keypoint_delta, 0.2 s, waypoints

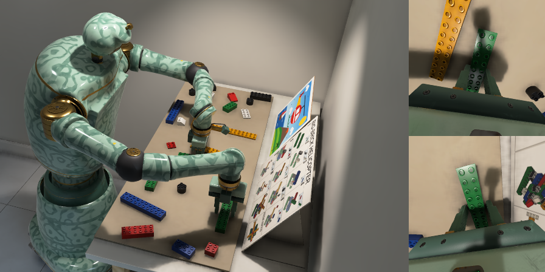R 142 1056 1005, 1 100 0, 97 -1 -24, 43. L 56 1056 1261, 0 100 0, -17 0 -98, 30. Base. Camera 1084, 4 60 80, 100 -7 0

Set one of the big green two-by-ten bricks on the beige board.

R500502501500500499500500499 L500501500506499530495499470 B500500500
